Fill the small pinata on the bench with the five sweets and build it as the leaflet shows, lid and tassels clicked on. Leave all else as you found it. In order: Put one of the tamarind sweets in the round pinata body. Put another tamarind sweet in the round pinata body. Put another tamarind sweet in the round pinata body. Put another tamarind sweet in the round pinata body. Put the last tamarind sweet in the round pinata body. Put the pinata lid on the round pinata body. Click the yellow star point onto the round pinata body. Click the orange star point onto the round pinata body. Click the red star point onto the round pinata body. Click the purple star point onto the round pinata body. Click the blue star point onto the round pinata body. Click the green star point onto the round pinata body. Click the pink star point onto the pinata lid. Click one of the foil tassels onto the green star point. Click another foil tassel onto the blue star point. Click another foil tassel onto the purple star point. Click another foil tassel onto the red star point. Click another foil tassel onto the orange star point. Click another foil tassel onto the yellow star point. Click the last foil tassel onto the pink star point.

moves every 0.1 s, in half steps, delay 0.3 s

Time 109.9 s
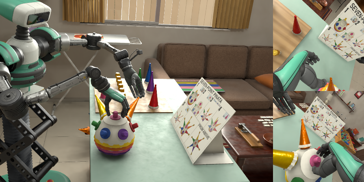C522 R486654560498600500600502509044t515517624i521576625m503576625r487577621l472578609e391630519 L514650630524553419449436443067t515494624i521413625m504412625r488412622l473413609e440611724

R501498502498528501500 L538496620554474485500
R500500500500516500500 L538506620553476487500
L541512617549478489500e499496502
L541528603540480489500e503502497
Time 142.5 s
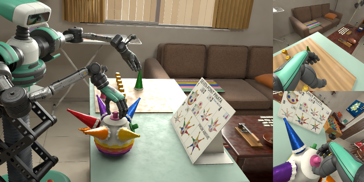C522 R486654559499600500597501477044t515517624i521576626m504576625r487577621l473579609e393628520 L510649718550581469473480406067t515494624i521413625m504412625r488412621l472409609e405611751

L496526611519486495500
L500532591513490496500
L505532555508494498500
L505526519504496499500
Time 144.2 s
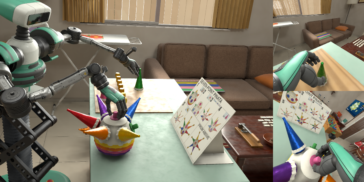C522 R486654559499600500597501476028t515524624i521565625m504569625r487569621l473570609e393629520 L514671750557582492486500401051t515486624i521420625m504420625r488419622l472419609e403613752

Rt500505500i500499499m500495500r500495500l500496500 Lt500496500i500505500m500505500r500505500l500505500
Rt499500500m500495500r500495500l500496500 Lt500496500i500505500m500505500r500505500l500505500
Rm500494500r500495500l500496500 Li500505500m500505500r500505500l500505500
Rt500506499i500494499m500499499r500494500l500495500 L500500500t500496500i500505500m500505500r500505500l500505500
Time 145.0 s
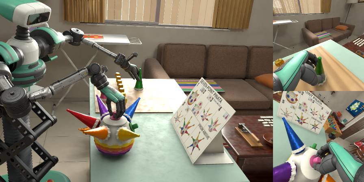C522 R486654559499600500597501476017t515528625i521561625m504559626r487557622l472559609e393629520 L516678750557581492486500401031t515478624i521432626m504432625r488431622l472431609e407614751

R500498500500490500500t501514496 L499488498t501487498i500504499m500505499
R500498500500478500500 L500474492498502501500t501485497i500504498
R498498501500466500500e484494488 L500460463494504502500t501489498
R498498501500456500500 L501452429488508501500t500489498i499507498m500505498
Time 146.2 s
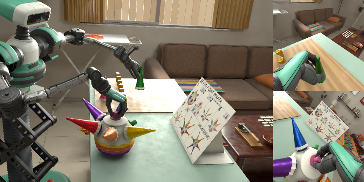C522 R486654559499600500592501538014t517531624i521561626m504560625r487554621l472556609e390628518 L517664714551579467473478406026t515475624i522436625m504432626r488439622l472437609e412613748

R498500501499458498500 L504478381471520506500t502480495m500509497r500503499l500501500
R498500501500460500500 L504480381470520504500
R500498500500466500500 L502480379470520504500
R501500502500476500500t498514496 L500482380470518504500e539500468
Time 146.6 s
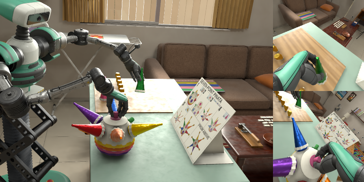C522 R486654559499600500576501565014t516531624i521561626m503559625r487554621l472556609e393629520 L517659688543572445463459417025t515475624i521436625m504433626r488440622l473439609e420613744

R500500500500496500500 L502482379470518504500
R500498500500512500500 L502484379470518504500
R500500500500514500500t498515495i500489496 L499486378472518506500
Rt498517494i500488495m501495498 L497488378472518506500
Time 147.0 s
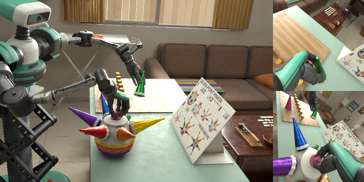C522 R486654559499600500562500579014t517531624i521561626m503559625r487554621l472556609e395628522 L517655665533561428455443431025t516475624i521436625m504433626r487442621l473440609e426613739

L497490376474516503500e541510447
Rt499518494i499488496 L495494377474516503500e540510443
Rt500520494i498487496m501494498 L491498378476514503500e537514440
R498498501 L488506381478514504500e534520436
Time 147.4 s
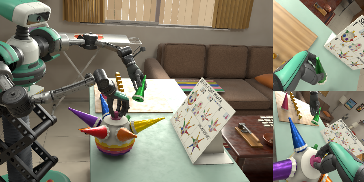C522 R486654559499600500567500574014t515531624i522560626m504560625r487554621l472556609e395629522 L517652636520544412450428453025t516475624i521436625m504433626r487442621l473440609e437616727

L480516391482510503500
L474524408486508502500
L479522439492504500500
L488514470
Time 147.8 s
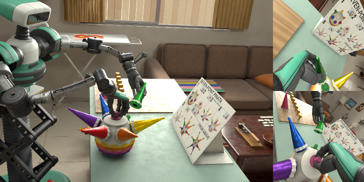C522 R486654559499600500567500574014t515531624i521560626m504560626r487554621l472556609e394629522 L514651610509529405448420471025t516475624i521436625m504433626r487442621l473440609e444620714

L493508491
hold
L498500501
Lt500480494i499511497
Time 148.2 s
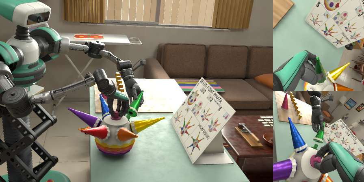C522 R486654559499600500567500574014t515531625i521560626m504560626r487554621l472556609e394629522 L511655599507524403447418476025t516475624i521436625m504433626r487442621l473440609e446623709

hold
hold
L507500494503508503500
L511500489505514505500
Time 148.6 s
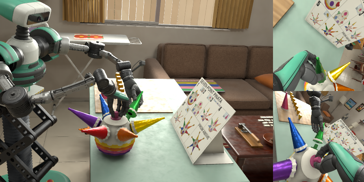C522 R486654559499600500567500574014t515531625i521560626m504560626r487554621l472556609e394629522 L510655599507524403447418476025t516475624i521436625m504433626r487442621l473440609e446623709

L512500484508516506500
L510500485506516507500
L505502488
L498504492
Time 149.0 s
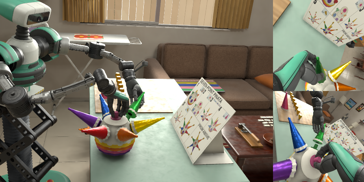C522 R486654559499600500567500574014t515531625i521560626m504560626r487554621l472556609e394629522 L512656597498528404448418477025t516475624i521436625m504433626r487442621l473440609e447622705

L493506491
L490506488
L490510486e502496493
L490510486
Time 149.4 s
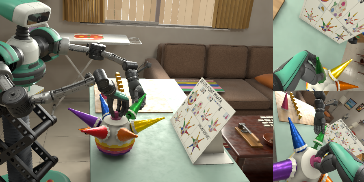C522 R486654559499600500567500574014t515531625i521560626m504560626r487554621l472556609e394629522 L512657594494529404449417478025t516475624i521436625m504433626r487442621l473440609e448623702

L489508484
L487510483
L487510483
L490508486
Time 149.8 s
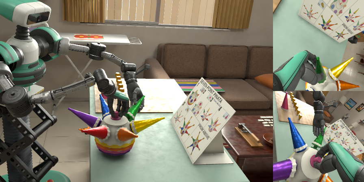C522 R486654559499600500567500574014t515531625i521560626m504560626r487554621l472556609e394628522 L510659591494529404449417478025t515475624i521436625m504433626r487441621l473440609e449623700

L494504493
L495504495
hold
hold
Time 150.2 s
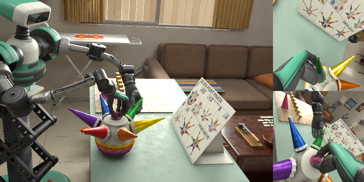C522 R486654559499600500567500574014t515531625i521560626m504560626r487554621l472556609e394628522 L508660589494529404448417478025t515475624i521436625m504433626r487442621l473440609e449623699

R500498500t501515495i500490497m500495498 L498506501499502502500t499484496i500508498m500507498r500501500
Rt500505499i500497499m500498499 L501508504495502505500t500495499i500503499m500502499
R500496500t500499500i500501500m500501500r500501500l500501500 L504510505491500507500t500501500i500499500m500499500r500499500l500499500
R500494500t500499500i499501500m500502500r500502500l500502500 L504510507491500507500t500501500i500498500r500498500l500498500
R500486500t500498500i499502500m500502500r500503500l500503500 L506502515t500501500i500497500m500497500r500497500l500497500
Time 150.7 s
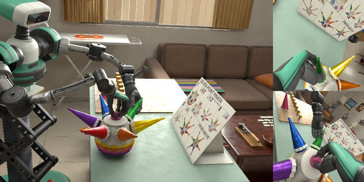C522 R486654559499600500567500574014t515531625i521560626m504560626r487554621l472556609e394628522 L508660589493528404449417479025t515475624i521436625m504433626r487442621l473440609e449624699

R501474498t500498500i500502500m500502500r500503500l500503500 L509492526t500501500i500497500m500497500r500497500l500497500
R506452486498508501500t500495499i500506499m500505499r500507500l500507500 L513478554501504496500t500503499i500493500m500494500r500492500l500493500
R515434471500518500500t500491500i500510499m500510500r500515500l500512501e512464499 L511470584501510489500t499509499i500488500m500490500r500483500l500487501
R530436442500532500500t500487500i500514499m500514500r500519500l500518501e510458497 L492466604505516482500t499513500i500484500m500486500r500484501l500481500
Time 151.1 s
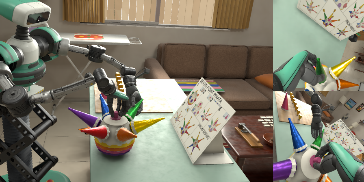C522 R486653559499600500567500574019t515529625i520563626m504562626r487556621l472558609e395627522 L509661591492523403452414483031t516479625i521434625m504432625r487440621l472437609e448626701

R541452416500546500500i500512500m500513500l500516500 L469472611508522477500t499513500i500484500m500486500r500481500l499480500
R549464399500554500500r500511500l500512499 L453476608508526471500t500508500r500486500l500486499e449480599
R550470397500556500500 L445484607510530468500
R548474404498550501500 L440486606511532466500l501498499
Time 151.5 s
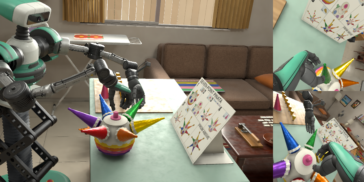C522 R491641550499600500578501562041t515518625i521575625m504574626r487572622l472573610e397620522 L509656609487527405443419485054t515489624i521420626m504419626r487423622l472421610e442624717

R541478416498542501500 L438490606513534465500
R530484442498528499500 L438490606513536463500
R518490466498514499500 L438492606514536461500
R506496486 L440492606514536461500
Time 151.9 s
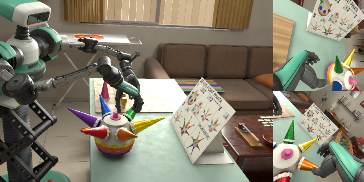C522 R501635530498600501595502530050t515514625i521579626m504580625r487580622l472582609e402613525 L497653631476538411424436493067t515494624i521412625m504413625r487412622l473411609e428620736

L443492607512538461500
L445494609513538463500
L448496610513536463500
L450498611513534463500
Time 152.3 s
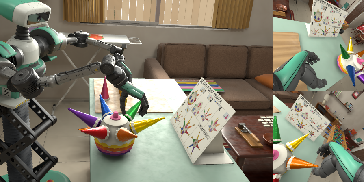C522 R504633524498600500598502521050t515514625i521579626m504580625r487580622l472582609e403611527 L485652654468555423409459509067t515495624i521412625m504413625r487412622l473414610e409613750

L453498613511532466500e412472518
L457500616510530468500
L461506615508528471500
L468520602508524477500
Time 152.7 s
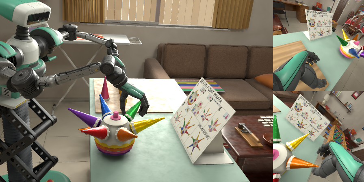C522 R504633524498600500598502521050t515514625i521579626m504580625r487580622l472582609e403611527 L474652677467570437406482529067t515495624i521412625m504413625r487412622l473414610e390605755

L477528581507518481500
L486530546
L494524514501504498500
hold
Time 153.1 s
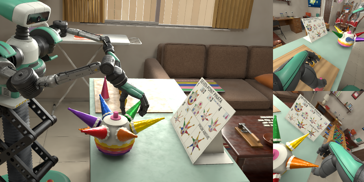C522 R504633524498600500598502521050t515514625i521579626m504580625r487580622l472582609e403611527 L467653698471579446410497543067t515495624i521412625m504413625r487412622l473414610e379603756

L499504498
hold
hold
L496518495502500499500t500495500i500502500m500503500r500503500l499498499
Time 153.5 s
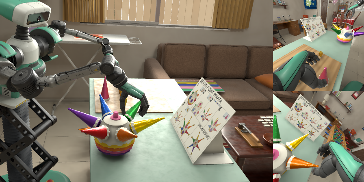C522 R504633524498600500598502521050t515514625i521579626m504580625r487580622l472582609e403611527 L465658703472581449412500548067t515495624i521412625m504413625r487412622l473414610e377604756

L494538487t500493500i500505500m500505500r500505500l499501499
L491554484m500505500l499500499
L491558482t500495500i500505500m500505500r500505500l499499499
L491558482t500495500i500505500m500505500r500505500l499497498
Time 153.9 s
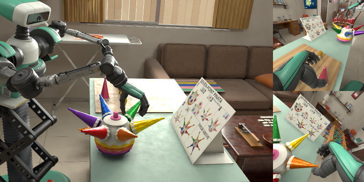C522 R504633524498600500598502521050t515514625i521579626m504580625r487580622l472582609e403611527 L464662702472581449412499548061t515491624i521414625m504415625r487414622l473415610e378604756

L491554484i500505500m500505500r500505500l499497498
L493546490t500496500i500505500m500505500r500505500l499492498
L493534491t500496500i500505500m500505500r500505500
L496518495i500505500m500505500r500505500
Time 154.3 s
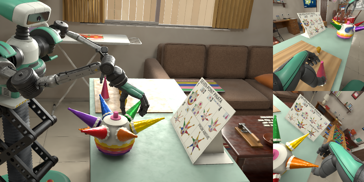C522 R504633524498600500598502521050t515514625i521579626m504580625r487580622l472582609e403611527 L463674698472581449412499548049t515485624i521421625m504421626r487420622l473417611e381605756

Lt500497500i500505500m500505500r500505500
Lt500497500i500505500m500506500r500505500
Lt500497500i500505500m500506500r500505500
Lt500497500i500505500m500506500r500505500
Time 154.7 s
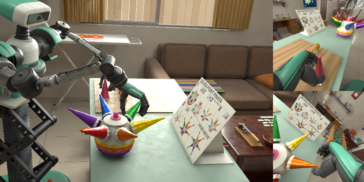C522 R504633524498600500598502521050t515514625i521579626m504580625r487580622l472582609e403611527 L462679697472581449412499548039t515481624i521427625m504427626r487426622l472410609e382606756

Lt500497500i500506500m500506500r500505500
Lt500501500i500506500m500501500r500505500
Li500506500r500505500
L498498501i500506500r500505500
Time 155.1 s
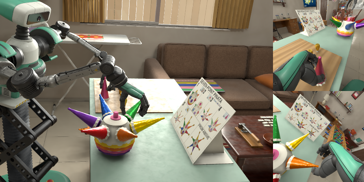C522 R504633524498600500598502521050t515514625i521579626m504580625r487580622l472582609e403611527 L462679697472581449412499548031t515479624i521433626m504433626r487432622l472410609e382606756

L500488500i500506500r500505500
L503474495t500494499i500502499m500503499r500505500
L514456467499502498500t501488498i500503498m500504498
L528444436499504498500
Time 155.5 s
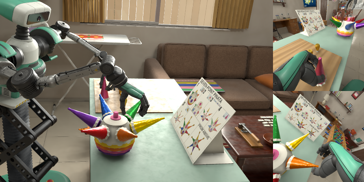C522 R504633524498600500598502521050t515514625i521579626m504580625r487580622l472582609e403611527 L462678697472581449412499548030t515481624i521438626m504433626r487437622l472410609e382606756

L537442411500506500500t501489498i500505498m500503499r500501500
L540446398500506500500t501488498i499507498m500505499r500501500
L538450390500508500500t501487498i499508498
L535452386500508500500
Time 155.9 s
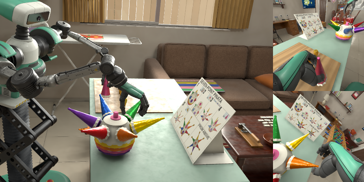C522 R504633524498600500598502521050t515514625i521579626m504580625r487580622l472582609e403611527 L467668686471582450413500550027t516478624i521438625m504434625r487441622l472410609e387606756

L532452385500508500500
L530454386500508500500t500486497i500509497
L530456386500508500500t500485497m501506498
L528456384499508498500t500484496i500510497l501501500e591518448
